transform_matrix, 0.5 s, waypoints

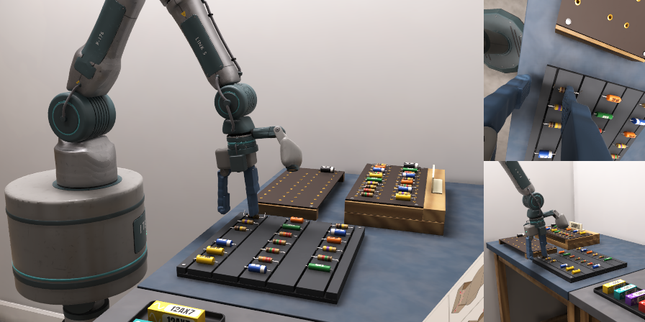R 446 -188 22, 13 -5 -99, 91 -39 14, 56. Camera 392 -1283 394, 3 97 -23, 100 -3 -1
matrix: 0.388 0.913 0.125 0.446 0.922 -0.385 -0.050 -0.188 0.002 0.135 -0.991 0.022; gripper: 0.056

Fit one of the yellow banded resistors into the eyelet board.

matrix: 0.388 0.913 0.125 0.454 0.922 -0.385 -0.050 -0.168 0.003 0.135 -0.991 0.022
